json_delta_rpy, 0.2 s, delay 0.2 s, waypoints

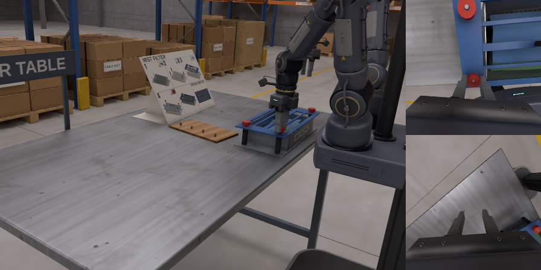R 390 -413 192, 0 0 -100, -82 57 0, 39. L 272 200 96, 1 0 -100, -18 -98 0, 27. Base. Camera -144 1409 491, 49 -81 -33, -85 -53 5

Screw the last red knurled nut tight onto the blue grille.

{"right": {"position": {"x": 0.0, "y": -0.2, "z": 0.0}}, "left": {"position": {"x": 0.2, "y": -0.8, "z": -0.3}, "rotation": {"roll": 0.1, "pitch": 0.1, "yaw": 0.4}, "grip": 0.39}, "base": {"forward": 0.2, "left": 0.6, "turn_left": 0.0}}
